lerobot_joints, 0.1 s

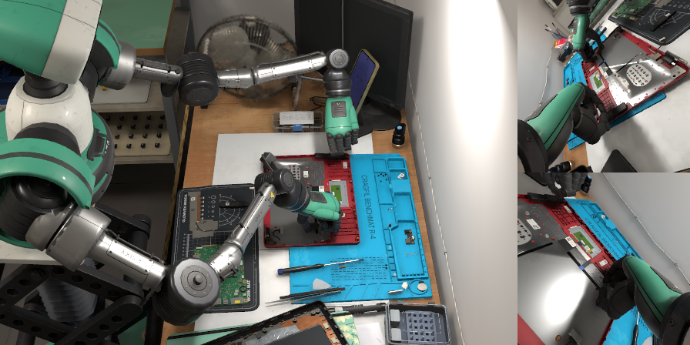R joints 63 20 -78 88 27 -64 56, 545 38 8, 1 1 -100, 96 29 1, 1, tips 18 35 106, 18 59 108, 7 44 74, -10 40 66, -21 39 60. L joints 59 18 -8 43 54 -98 -97, 597 264 35, 4 2 -100, 4 100 2, 0, tips 17 -40 107, 19 -53 108, 6 -44 74, -10 -40 66, -21 -39 60. Torso joints 225. Base. Camera 446 -1099 1246, -2 73 -68, 100 -3 -6
{"right_j1.pos": 62.9, "right_j2.pos": 19.8, "right_j3.pos": -77.8, "right_j4.pos": 87.6, "right_j5.pos": 26.9, "right_j6.pos": -63.7, "right_j7.pos": 56.1, "right_grip.pos": 1, "right_thumb_x.pos": 17.8, "right_thumb_y.pos": 35.3, "right_thumb_z.pos": 106.2, "right_index_x.pos": 18.2, "right_index_y.pos": 58.7, "right_index_z.pos": 108.1, "right_middle_x.pos": 6.6, "right_middle_y.pos": 43.7, "right_middle_z.pos": 74.1, "right_ring_x.pos": -10.0, "right_ring_y.pos": 40.2, "right_ring_z.pos": 65.9, "right_little_x.pos": -21.3, "right_little_y.pos": 39.2, "right_little_z.pos": 59.7, "left_j1.pos": 59.1, "left_j2.pos": 18.4, "left_j3.pos": -8.2, "left_j4.pos": 43.2, "left_j5.pos": 53.8, "left_j6.pos": -97.6, "left_j7.pos": -97.3, "left_grip.pos": 0, "left_thumb_x.pos": 17.4, "left_thumb_y.pos": -40.5, "left_thumb_z.pos": 107.1, "left_index_x.pos": 18.9, "left_index_y.pos": -52.6, "left_index_z.pos": 108.3, "left_middle_x.pos": 6.4, "left_middle_y.pos": -43.6, "left_middle_z.pos": 74.4, "left_ring_x.pos": -9.6, "left_ring_y.pos": -40.0, "left_ring_z.pos": 65.7, "left_little_x.pos": -21.2, "left_little_y.pos": -39.0, "left_little_z.pos": 59.7, "t1.pos": 225.5, "forward.pos": 0.0, "left.pos": 0.0, "turn_left.pos": 0.0}

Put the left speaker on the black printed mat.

{"right_j1.pos": 62.8, "right_j2.pos": 19.6, "right_j3.pos": -78.0, "right_j4.pos": 86.9, "right_j5.pos": 27.1, "right_j6.pos": -63.6, "right_j7.pos": 55.9, "right_grip.pos": 2, "right_thumb_x.pos": 17.0, "right_thumb_y.pos": 35.1, "right_thumb_z.pos": 106.3, "right_index_x.pos": 17.3, "right_index_y.pos": 60.5, "right_index_z.pos": 110.7, "right_middle_x.pos": 6.6, "right_middle_y.pos": 43.6, "right_middle_z.pos": 74.2, "right_ring_x.pos": -10.0, "right_ring_y.pos": 40.2, "right_ring_z.pos": 65.8, "right_little_x.pos": -21.0, "right_little_y.pos": 39.3, "right_little_z.pos": 59.8, "left_j1.pos": 59.5, "left_j2.pos": 18.3, "left_j3.pos": -8.3, "left_j4.pos": 42.5, "left_j5.pos": 53.7, "left_j6.pos": -97.4, "left_j7.pos": -97.6, "left_grip.pos": 0, "left_thumb_x.pos": 18.0, "left_thumb_y.pos": -40.6, "left_thumb_z.pos": 105.1, "left_index_x.pos": 19.5, "left_index_y.pos": -50.7, "left_index_z.pos": 106.6, "left_middle_x.pos": 6.4, "left_middle_y.pos": -43.6, "left_middle_z.pos": 72.3, "left_ring_x.pos": -9.6, "left_ring_y.pos": -39.9, "left_ring_z.pos": 64.2, "left_little_x.pos": -21.2, "left_little_y.pos": -38.9, "left_little_z.pos": 57.7, "t1.pos": 225.2, "forward.pos": 0.0, "left.pos": 0.0, "turn_left.pos": 0.0}
